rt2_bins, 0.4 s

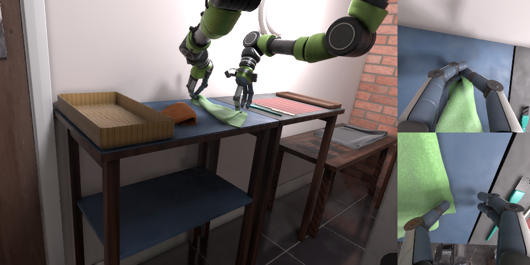R 528 -199 802, 4 -10 -99, 32 -94 10, 51, tips 0 -35 145, 12 33 147, -12 33 147. L 696 -101 820, 41 -16 -90, 0 -99 17, 0, tips 0 3 144, 12 0 147, -12 -10 147. Base. Camera -157 603 1026, 72 -62 -32, -63 -77 9

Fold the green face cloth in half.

0 132 118 140 130 129 129 154 128 128 128 128 128 128 128 128 128 128 128 128 128 128 128 255 128 128 128 128 128 128 128 128 128 128 128 128
